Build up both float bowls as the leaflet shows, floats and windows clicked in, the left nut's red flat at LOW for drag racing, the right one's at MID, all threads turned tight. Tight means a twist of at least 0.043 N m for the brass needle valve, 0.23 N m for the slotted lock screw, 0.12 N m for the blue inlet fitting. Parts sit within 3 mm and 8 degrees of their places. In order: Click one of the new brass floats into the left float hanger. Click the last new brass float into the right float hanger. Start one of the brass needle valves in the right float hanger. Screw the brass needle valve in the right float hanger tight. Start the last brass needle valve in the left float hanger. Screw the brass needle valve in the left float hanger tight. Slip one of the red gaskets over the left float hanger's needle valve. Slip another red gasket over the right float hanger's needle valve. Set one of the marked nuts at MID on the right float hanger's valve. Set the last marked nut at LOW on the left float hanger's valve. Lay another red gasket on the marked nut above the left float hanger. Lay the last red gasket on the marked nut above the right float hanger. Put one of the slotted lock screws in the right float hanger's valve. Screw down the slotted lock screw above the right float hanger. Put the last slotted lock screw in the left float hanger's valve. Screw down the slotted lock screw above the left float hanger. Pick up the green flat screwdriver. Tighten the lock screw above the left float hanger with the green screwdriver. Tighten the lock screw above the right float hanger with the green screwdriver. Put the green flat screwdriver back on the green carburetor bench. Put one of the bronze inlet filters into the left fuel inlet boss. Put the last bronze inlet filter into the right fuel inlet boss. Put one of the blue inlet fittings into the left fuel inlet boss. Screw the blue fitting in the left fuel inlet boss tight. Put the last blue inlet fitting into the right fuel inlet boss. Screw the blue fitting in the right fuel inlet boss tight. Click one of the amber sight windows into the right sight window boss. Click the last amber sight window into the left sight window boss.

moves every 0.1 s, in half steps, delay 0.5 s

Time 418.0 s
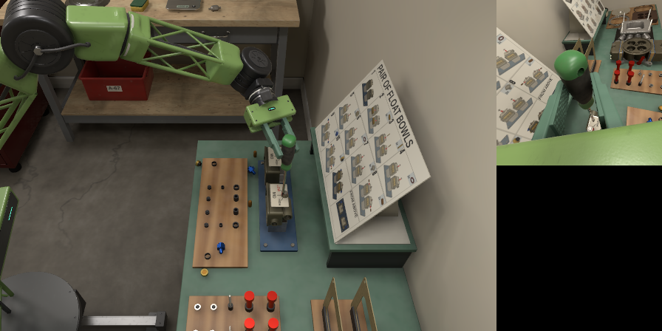C548 R526667404538536415409500459033e399602427

R498500502
hold
hold
R502500504500498500500
R511502521500482500500
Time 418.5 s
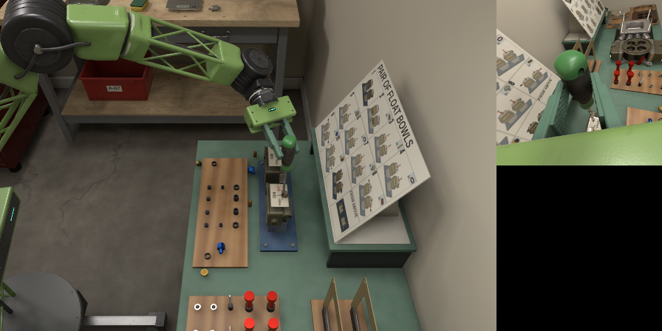C548 R526667403538536415409500459033e400600426

R519504537500468500500
R512502527500476500500
hold
R502502502
hold
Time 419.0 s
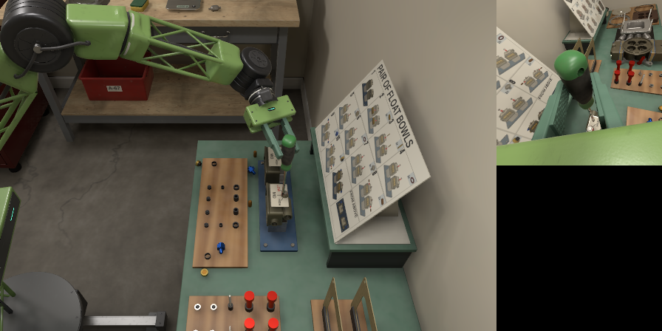C548 R527668404540536416410500457033e399600426

hold
R500502500
R500504500
R500504500
R500504500
R500506500
R500506500
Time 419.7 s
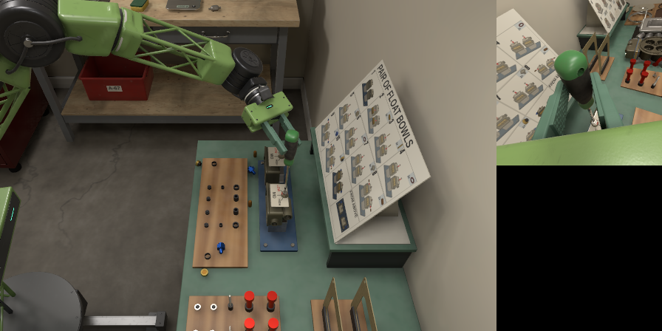C548 R529668409551536422417500445033e396597427

hold
hold
R502498500
R502492500
hold
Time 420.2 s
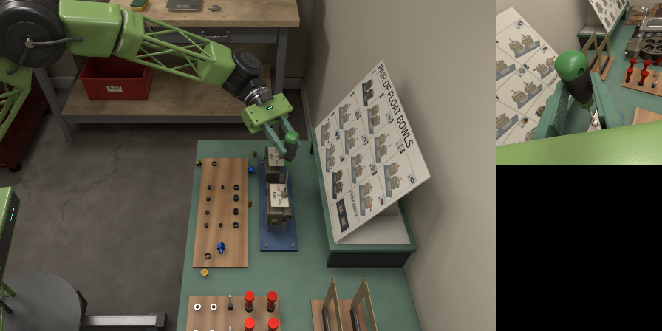C548 R529669409551536422417500445033e396598427

hold
R500500500
hold
hold
R500500498
hold
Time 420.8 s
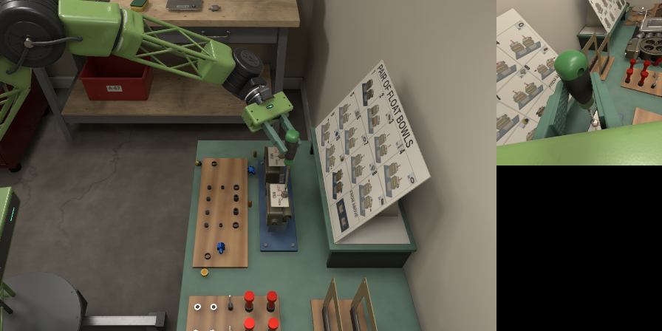C548 R529668409551536422417500445033e396598427

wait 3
R500504500
R500506500
R500506500
R500504500
R500506500
hold
